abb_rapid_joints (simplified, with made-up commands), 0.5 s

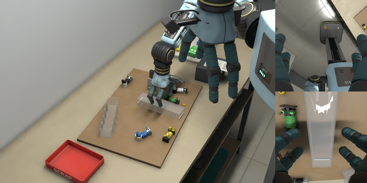R joints 58 96 -96 122 71 -56 -10, 295 -406 67, 0 0 -100, 75 66 0, 62, tips 18 -40 122, 19 39 123, -19 39 123, -19 -40 123. L joints 155 10 -147 47 -23 115 -72, 462 197 634, 0 0 -100, 0 -100 0, 112, tips 19 66 131, 19 -66 131, -19 -66 131, -19 66 131. Torso joints 777. Base. Camera 766 705 1040, -25 -75 -61, -95 32 0
T_ROB_R: MoveAbsJ [58.2,96.3,-96.2,122.0,70.7,-56.5,-9.9], v10, fine, tool0;
T_ROB_R: g_MoveTo 62.4;
T_ROB_R: Set_thumb [18.3,-39.6,122.4];
T_ROB_R: Set_index [18.6,39.0,122.6];
T_ROB_R: Set_middle [-18.6,39.4,122.5];
T_ROB_R: Set_ring [-18.6,-39.9,122.7];
T_ROB_L: MoveAbsJ [155.5,10.0,-146.5,46.8,-23.5,115.0,-72.2], v10, fine, tool0;
T_ROB_L: g_MoveTo 111.7;
T_ROB_L: Set_thumb [18.6,66.1,131.1];
T_ROB_L: Set_index [18.6,-66.1,131.0];
T_ROB_L: Set_middle [-18.6,-66.1,131.0];
T_ROB_L: Set_ring [-18.6,66.1,131.0];
Set_torso [776.8];
Set_base [0.0,0.0,0.0];

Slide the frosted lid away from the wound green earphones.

T_ROB_R: MoveAbsJ [56.2,93.0,-97.9,118.3,68.7,-53.1,-8.8], v30, fine, tool0;
T_ROB_R: Set_thumb [18.4,-39.8,122.4];
T_ROB_R: Set_index [18.6,39.2,122.7];
T_ROB_R: Set_middle [-18.6,39.3,122.6];
T_ROB_R: Set_ring [-18.6,-39.6,122.6];
T_ROB_L: MoveAbsJ [155.4,9.9,-146.5,46.6,-23.5,115.0,-72.2], v10, fine, tool0;
Set_base [0.2,-0.1,0.0];
